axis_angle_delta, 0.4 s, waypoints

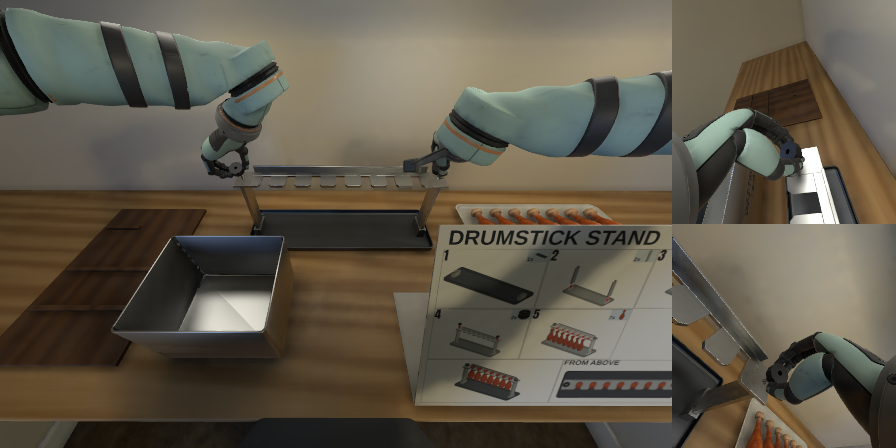R 556 -213 1088, 23 -27 -93, 96 -9 26, 20, tips 13 23 104, 20 56 105, 6 55 104. L 553 203 1088, 42 0 -91, 33 -93 16, 20, tips 14 -22 104, 20 -55 105, 6 -55 105. Base. Head 0 38. Camera 159 0 1343, 68 0 -73, 0 -100 0

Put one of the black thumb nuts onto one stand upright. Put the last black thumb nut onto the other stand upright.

right position: 0.4 -0.6 -0.9; rotation: 1.00 -0.08 0.03 0.1; gripper: 0.5; thumb: 0.1 1.1 -0.3; index: -0.1 -0.8 -0.2; middle: 0.0 -0.5 -0.2
left position: 0.6 -0.1 -0.8; rotation: -0.53 0.69 -0.49 0.1; gripper: 0.5; thumb: 0.1 -1.8 -0.6; index: -0.1 0.9 -0.3; middle: 0.0 0.9 -0.4
base: 0.0 0.0 0.0
